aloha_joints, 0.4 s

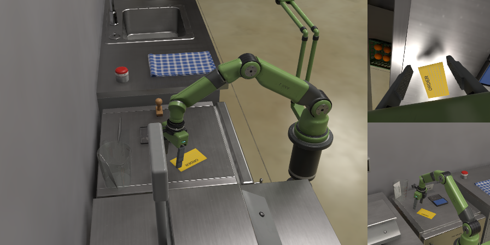R joints -2 52 72 -10 57 134, 545 31 47, 12 7 -99, 49 -87 0, 82. Camera 630 1188 1083, -9 -80 -60, -99 12 -1
[-0.029, 0.916, 1.252, -0.181, 0.995, 2.346, 0.79]

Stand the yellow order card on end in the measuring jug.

[-0.052, 1.013, 1.123, -0.319, 1.173, 2.366, 0.79]
